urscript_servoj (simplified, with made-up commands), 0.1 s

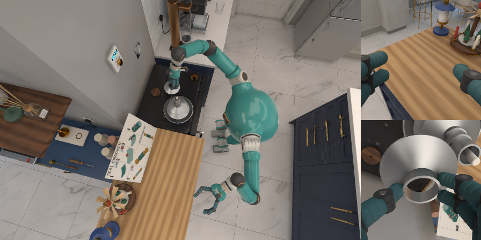R joints 148 57 -80 66 114 -105 -61, 549 -134 1242, 21 14 -97, -32 95 6, 37, tips 0 -27 145, 12 26 146, -12 27 147. L joints 11 70 66 135 -133 96 -52, 400 559 1158, 81 49 -32, 52 -85 -1, 74, tips 0 46 146, 12 -45 146, -12 -45 147. Torso joints 403. Base. Camera 482 417 2135, 2 -33 -95, -100 2 -3
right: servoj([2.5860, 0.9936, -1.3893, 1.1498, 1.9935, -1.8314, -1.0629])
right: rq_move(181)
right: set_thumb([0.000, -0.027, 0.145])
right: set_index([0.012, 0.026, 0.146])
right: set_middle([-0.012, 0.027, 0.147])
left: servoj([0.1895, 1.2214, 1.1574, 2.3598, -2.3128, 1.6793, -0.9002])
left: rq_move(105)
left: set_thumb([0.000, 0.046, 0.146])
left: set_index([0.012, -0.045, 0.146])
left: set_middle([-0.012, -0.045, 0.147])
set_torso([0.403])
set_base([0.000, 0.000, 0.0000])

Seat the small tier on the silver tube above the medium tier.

right: servoj([2.6187, 0.9266, -1.3713, 1.1538, 2.0210, -1.8306, -0.9982])
right: rq_move(211)
right: set_thumb([0.000, -0.018, 0.143])
right: set_index([0.012, 0.020, 0.145])
right: set_middle([-0.012, 0.021, 0.145])
left: set_thumb([0.000, 0.046, 0.145])
left: set_index([0.012, -0.046, 0.146])
